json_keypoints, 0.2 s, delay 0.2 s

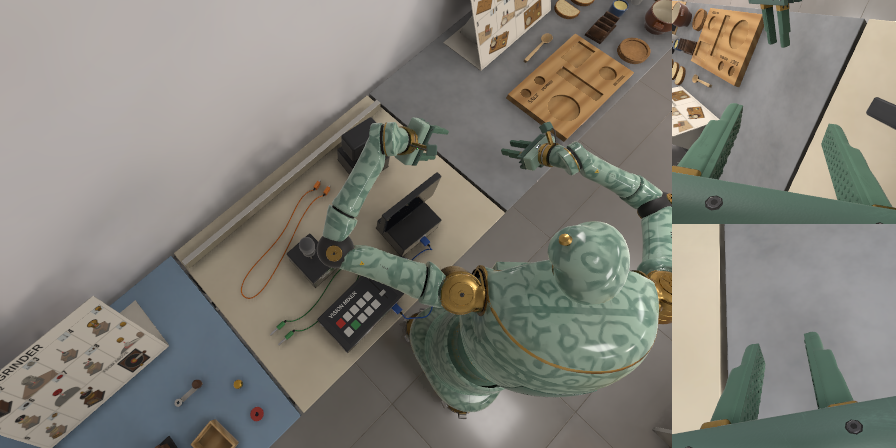R 584 14 971, 53 54 -65, 72 -70 1, 33. L 477 285 1164, 33 -71 -62, -62 34 -71, 64. Base. Camera -100 491 2129, 33 5 -94, 4 -100 -4
{"right": {"points": [520.0, -51.0, 1049.3, 564.6, 32.3, 970.9, 602.5, -4.4, 971.2]}, "left": {"points": [438.1, 370.4, 1237.9, 451.6, 298.9, 1133.7, 503.2, 270.7, 1193.4]}, "base": [0.0, 0.0, 0.000]}

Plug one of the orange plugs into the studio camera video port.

{"right": {"points": [519.9, -51.5, 1049.4, 564.6, 31.8, 971.0, 602.5, -4.9, 971.3]}, "left": {"points": [451.1, 451.8, 1208.2, 465.1, 372.4, 1110.0, 530.2, 363.8, 1161.9]}, "base": [0.1, -0.1, 0.000]}
